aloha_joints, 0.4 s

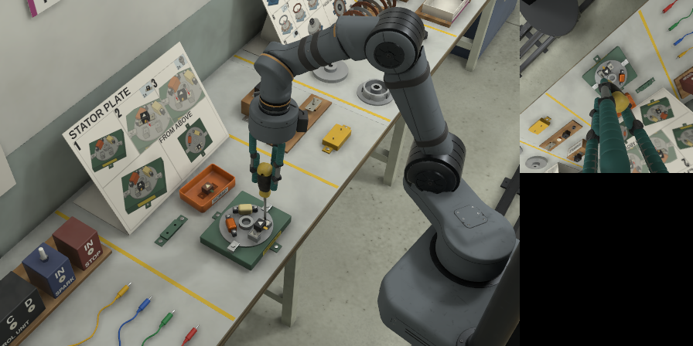R joints 25 -47 18 108 -10 61 169, 508 85 205, -1 9 -100, -22 97 9, 38. Torso joints 770. Base. Camera -126 826 1274, 45 -51 -73, -74 -67 1
[0.429, -0.814, 0.319, 1.890, -0.181, 1.064, 2.952, 0.30, 0.770, 0.000, 0.000, 0.000]

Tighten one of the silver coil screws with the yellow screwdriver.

[0.429, -0.814, 0.319, 1.857, -0.198, 1.115, 2.821, 0.17, 0.770, 0.000, 0.000, 0.000]
